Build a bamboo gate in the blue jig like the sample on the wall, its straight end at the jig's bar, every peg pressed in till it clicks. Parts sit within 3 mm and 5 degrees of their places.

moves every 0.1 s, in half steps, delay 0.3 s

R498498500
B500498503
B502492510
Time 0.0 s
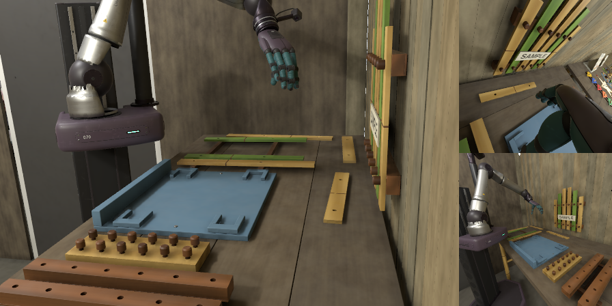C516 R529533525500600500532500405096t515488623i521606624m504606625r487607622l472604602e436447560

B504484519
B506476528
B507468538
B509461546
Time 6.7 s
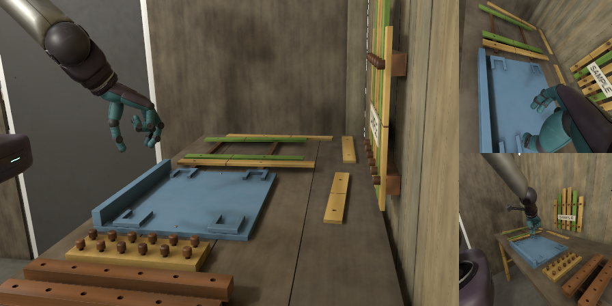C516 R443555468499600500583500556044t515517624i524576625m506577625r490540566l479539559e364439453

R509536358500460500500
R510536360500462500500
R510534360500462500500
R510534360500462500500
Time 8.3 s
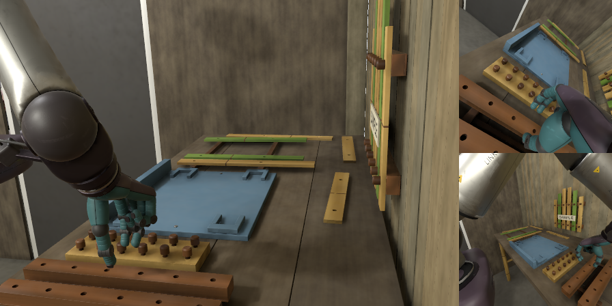C516 R450577394500600500525500597044t515517624i524576625m506577625r490540566l479539559e402469416

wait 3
R498498502
hold
hold
R498510500
R498522500
R498536498
R498542498
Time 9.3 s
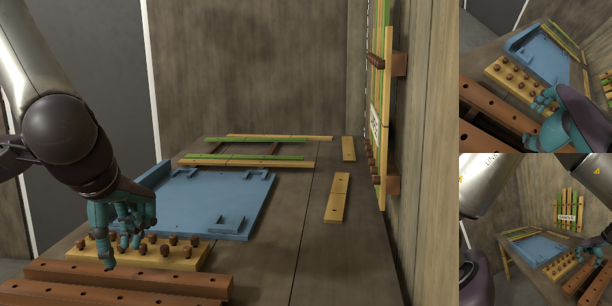C516 R450578394500600500525500597044t515517624i524576625m506577625r490540566l479539559e402469416

R498536500
R498526502
R498514502
hold
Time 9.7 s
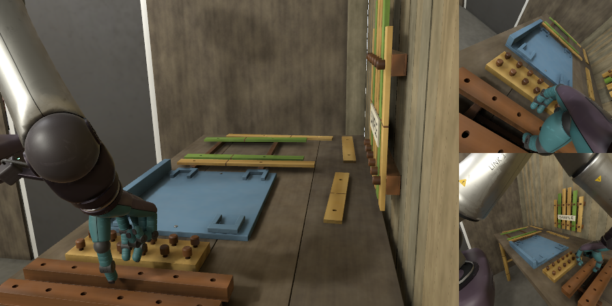C516 R450584394500600500525500597044t515517624i524576625m506577625r490540566l479539559e404472414

hold
hold
Rt500505500i500495500m500496500
hold
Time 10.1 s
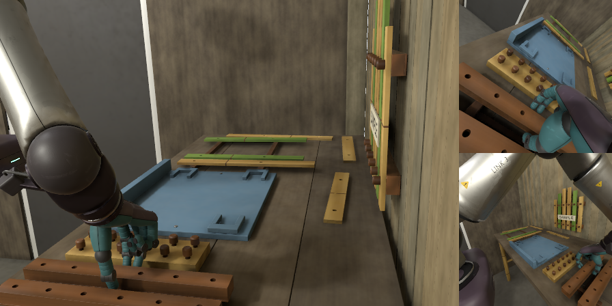C516 R450587394500600500525500597044t515517624i524576625m506577625r490540566l479539559e405474413

Ri500495500m500496500
Rt500503500i500495500m500496500
Rt500503500i500496500m500496500
Rt500503500i500501500m500496500
Rt500499500i500501500m500496500
